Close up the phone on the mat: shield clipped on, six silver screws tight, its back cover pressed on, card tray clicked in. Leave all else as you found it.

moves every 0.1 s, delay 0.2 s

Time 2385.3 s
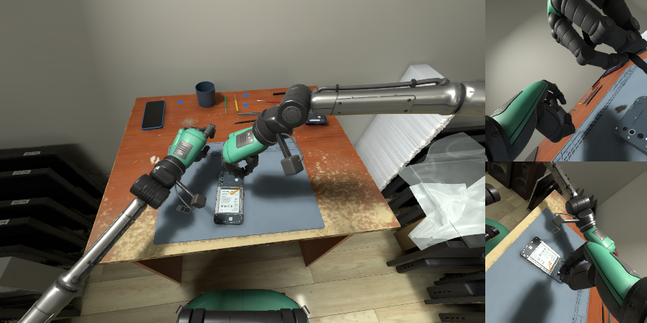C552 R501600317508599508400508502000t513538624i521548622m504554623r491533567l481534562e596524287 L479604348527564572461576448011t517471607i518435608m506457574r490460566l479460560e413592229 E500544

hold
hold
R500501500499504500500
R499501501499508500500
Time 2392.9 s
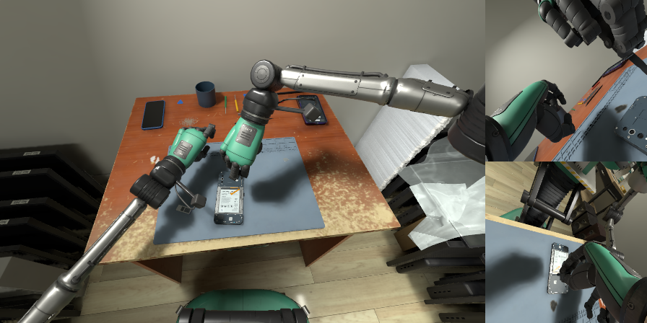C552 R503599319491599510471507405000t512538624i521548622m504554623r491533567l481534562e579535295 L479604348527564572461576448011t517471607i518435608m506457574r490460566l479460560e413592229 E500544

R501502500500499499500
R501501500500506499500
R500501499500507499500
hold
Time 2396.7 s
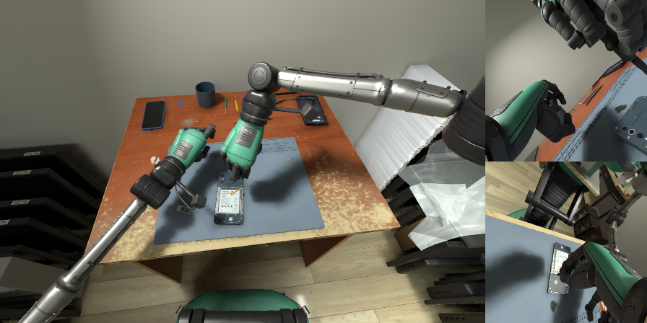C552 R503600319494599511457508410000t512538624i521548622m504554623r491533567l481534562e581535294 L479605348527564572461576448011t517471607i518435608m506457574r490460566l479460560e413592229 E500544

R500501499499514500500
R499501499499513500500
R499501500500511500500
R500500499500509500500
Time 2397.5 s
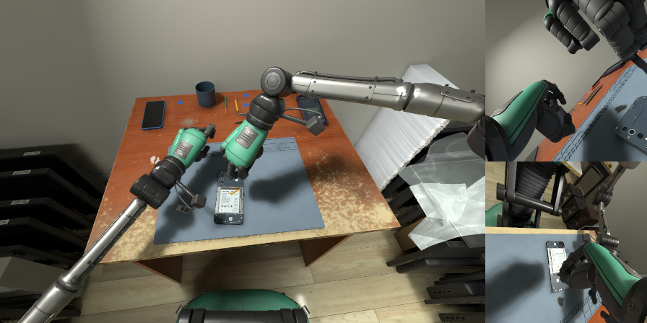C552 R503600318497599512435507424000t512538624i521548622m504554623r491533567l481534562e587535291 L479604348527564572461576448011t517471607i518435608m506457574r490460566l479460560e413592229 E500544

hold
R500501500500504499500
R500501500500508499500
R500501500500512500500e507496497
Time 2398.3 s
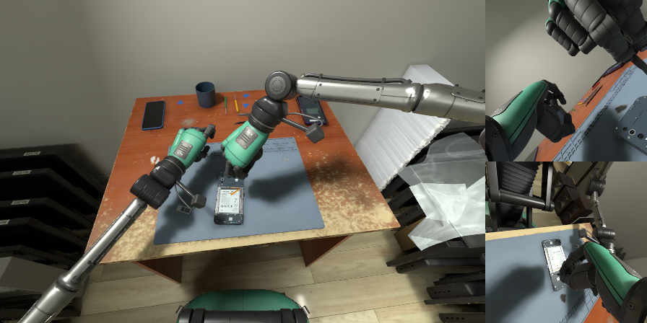C552 R503600318500599512421507439000t512538624i521548622m504554623r491533567l481534562e590533290 L479605348527564572461576448011t517471607i518435608m506457574r490460566l479460560e413592229 E500544

R500500500500511500500
R500500500
R500501500
hold
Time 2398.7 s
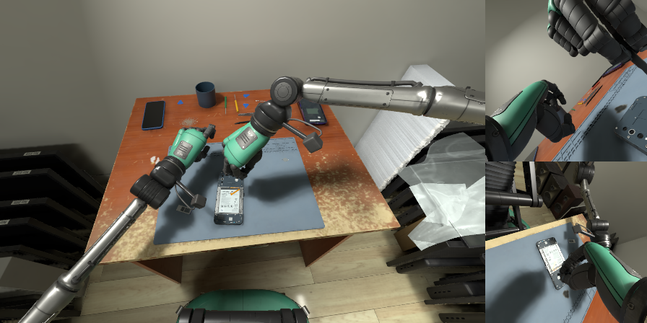C552 R503600318501599511413507451000t512538624i521548622m504554623r491533567l481534562e593533289 L479605348527564572461576448011t517471607i518435608m506457574r490460566l479460560e413592229 E500544

hold
R500501500500503500500
R500501500500507500500
R500501500500510499500
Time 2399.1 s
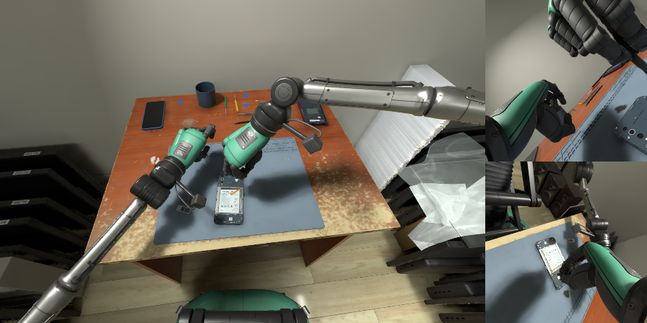C552 R503600318501599512413507452000t512538624i521548622m504554623r491533567l481534562e593533289 L479605348527564572461576448011t517471607i518435608m506457574r490460566l479460560e413592229 E500544

R499501499500511499500e504493498
R499501499500512500500
R499501500500513500500
R499501500499511500500
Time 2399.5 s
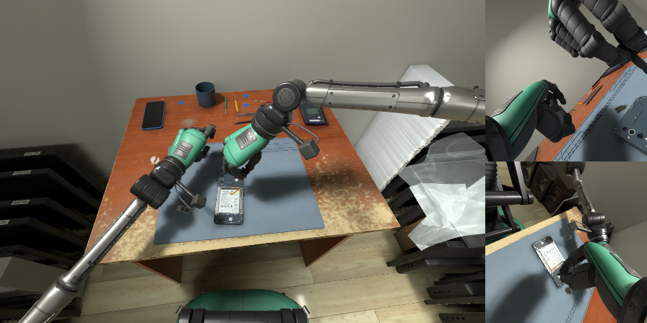C552 R502600318504599511407508465000t512538624i521548622m504554623r491533567l481534562e594531288 L479605348527564572461576448011t517471607i518435608m506457574r490460566l479460560e413592229 E500544

R500500500499508500500
R500501500500505500500
R500501500
hold
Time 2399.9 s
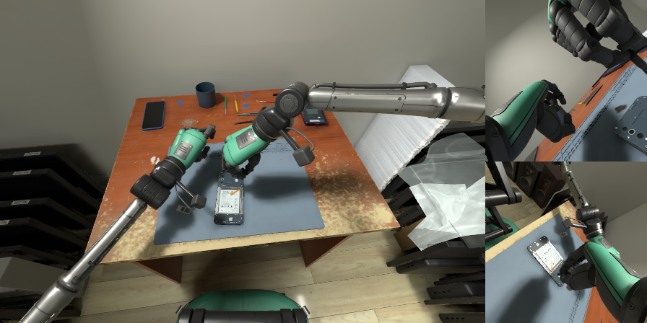C552 R502600318505599511403507477000t512538624i521548622m504554623r491533567l481534562e596530287 L479605348527564572461576448011t517471607i518435608m506457574r490460566l479460560e413592229 E500544

hold
hold
R500501500499503500500
R500501499499506500500
R499501499500509500500
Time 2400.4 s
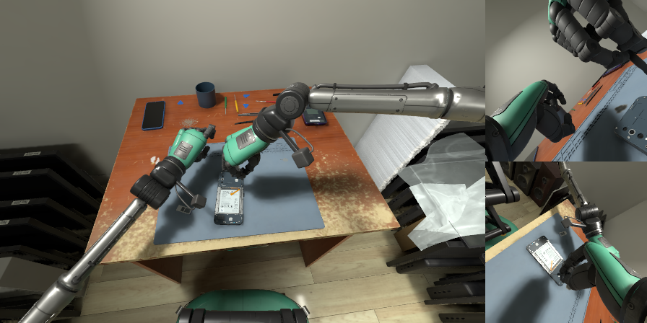C552 R502600318505599510403507478000t512538624i521548622m504554623r491533567l481534562e596530287 L479605348527564572461576448011t517471607i518435608m506457574r490460566l479460560e413592229 E500544

R499501499500511500500
R499501500500513500500e501492500
R499501500500513500500
R499501500500511499500
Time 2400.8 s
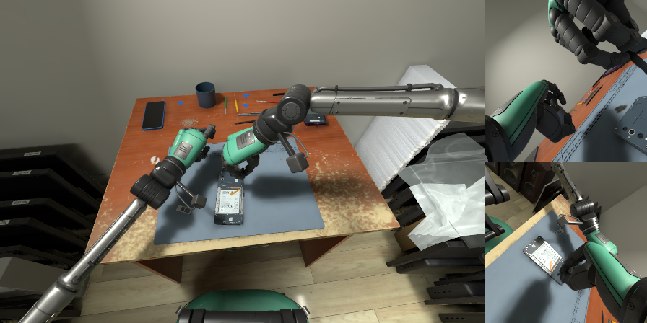C552 R502600318507599509400507495000t512538624i521548622m504554623r491533567l481534562e597528287 L479605348527564572461576448011t517471607i518435608m506457574r490460566l479460560e413592229 E500544

R500500500499508499500
R500500500499505500500
R500501500
hold
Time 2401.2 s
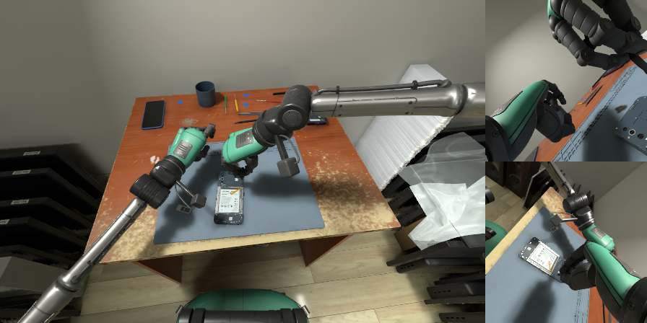C552 R502600317508599508400508504000t512538624i521548622m504554623r491533567l481534562e597526287 L479604348527564572461576448011t517471607i518435608m506457574r490460566l479460560e413592229 E500544

hold
R500501500500503500500
R500501500500506500500
R500501500500509500500
R499501500500511499500
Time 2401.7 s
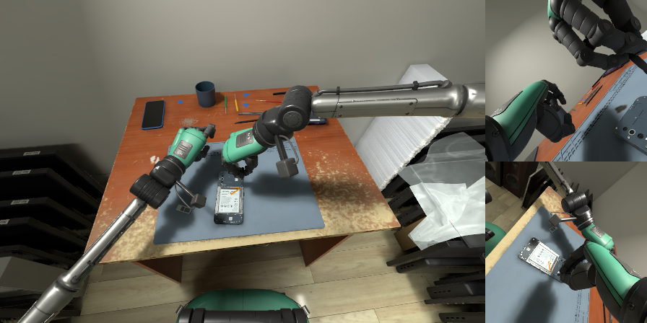C552 R501600317508599508401507509000t512538624i521548622m504554623r491533567l481534562e597526286 L479604348527564572461576448011t517471607i518435608m506457574r490460566l479460560e413592229 E500544

R499501501500512499500
R499501500500512500500
R500501500499511500500
R500501500499509500500e498496501
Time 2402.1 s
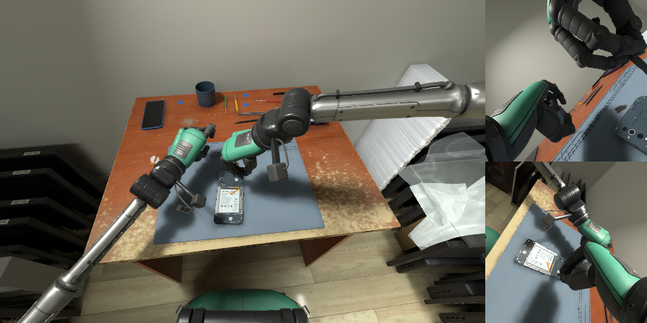C552 R501600317510599506403508524000t512538624i521548622m504554623r491533567l481534562e597524287 L479604348527564572461576448011t517471607i518435608m506457574r490460566l479460560e413592229 E500544

R500500500500505500500
hold
R500501500
hold
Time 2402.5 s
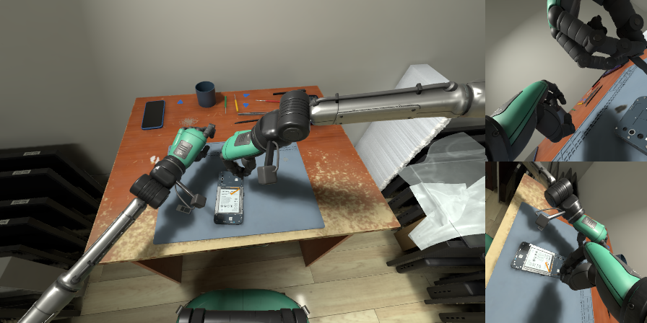C552 R501600317510599505405508531000t512538624i521548622m504554623r491533567l481534562e596523287 L479604348527564572461576448011t517471607i518435608m506457574r490460566l479460560e413592229 E500544

hold
hold
R499501500500503500500
R499501500500507500500
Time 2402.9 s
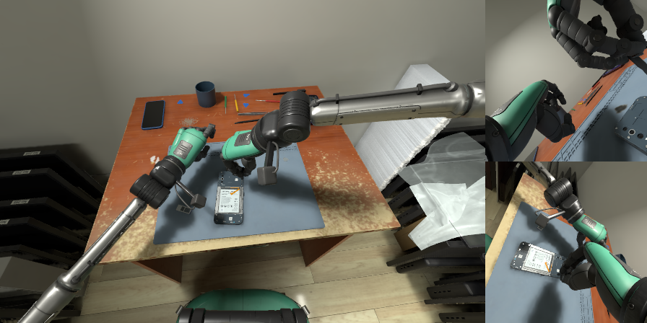C552 R501600318510599505405508532000t512538624i521548622m504554623r491533567l481534562e596523287 L479604348527564572461576448011t517471607i518435608m506457574r490460566l479460560e413592229 E500544

R499501500500510500500
R499500500499511500500
R499500500499512500500
R499500500500512499500
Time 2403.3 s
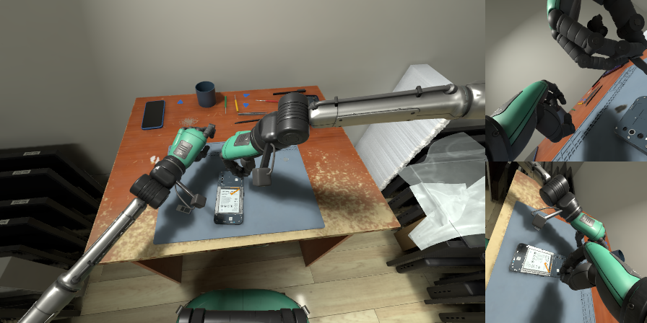C552 R501600318510599504409508541000t512538624i521548622m504554623r491533567l481534562e596524287 L479604348527564572461576448011t517471607i518435608m506457574r490460566l479460560e413592229 E500544

R500500500500511499500
R500500500500508500500
R500500500500505500500
hold
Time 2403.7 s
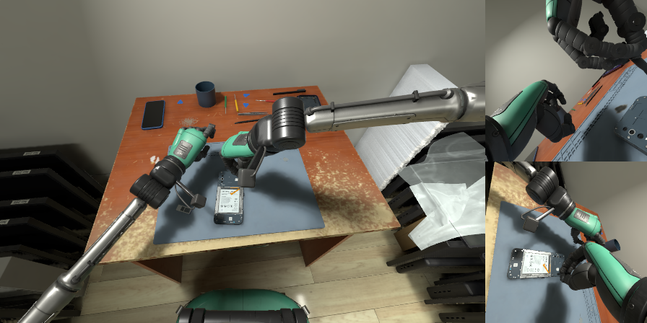C552 R501600318512599502417509554000t512538624i521548622m504554623r491533567l481534562e595525287 L479604348527564572461576448011t517471607i518435608m506457574r490460566l479460560e413592229 E500544

hold
R499499500500501500500
R499498500
R499497500500497500500
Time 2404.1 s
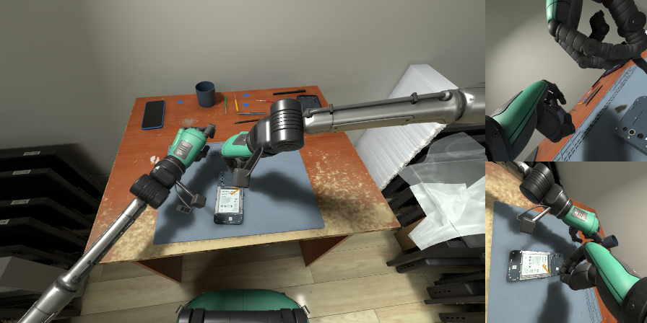C552 R501600318512599502418509557000t512538624i521548622m504554623r491533567l481534562e595525288 L479604348527564572461576448011t517471607i518435608m506457574r490460566l479460560e413592229 E500544

R500497500500491500500
R501498499500482500500
R502499499501473500500e504493497
R503499499501465500500
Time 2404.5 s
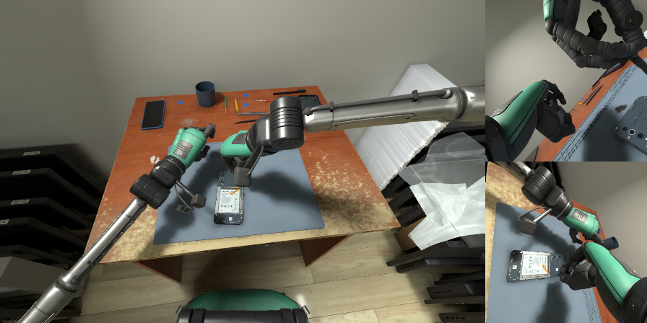C553 R500599317512599502414509551000t512538624i521548622m504554623r491533567l481534562e595524287 L479604348527564572461576448011t517471607i518435608m506457574r490460566l479460560e413592229 E500544

R503499499501460501500
R503500500500456501500e501520500
R504501500500453501500
R504501500500450501500
